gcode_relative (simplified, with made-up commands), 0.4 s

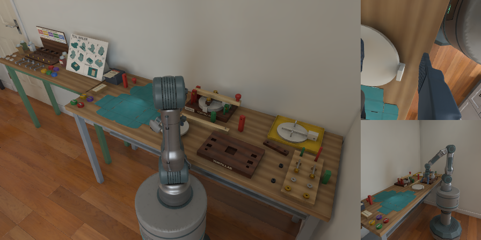R 235 193 79, -1 0 -100, -99 -13 1, 90. Base. Camera -508 -497 987, 60 50 -62, 63 -78 -2

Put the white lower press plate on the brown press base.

G91 G1 X1.7 Y7.5 Z4.0 A0.0 B0.0 C0.0 S50.0
